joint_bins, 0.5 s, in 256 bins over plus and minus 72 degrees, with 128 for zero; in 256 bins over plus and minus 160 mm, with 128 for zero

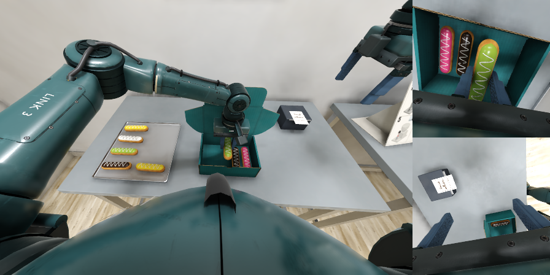R joints 125 57 -111 85 107 -100 -65, 479 -371 324, 1 0 -100, -100 0 -1, 110. L joints 96 3 -109 86 99 -72 81, 423 -53 100, -1 0 -100, -1 100 0, 29. Torso joints 448. Base. Head 4 50. Camera 106 5 521, 64 4 -77, 7 -100 0

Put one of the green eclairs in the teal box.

129 128 128 127 128 127 128 255 118 124 118 122 121 139 128 65 125 128 128 128 128 128
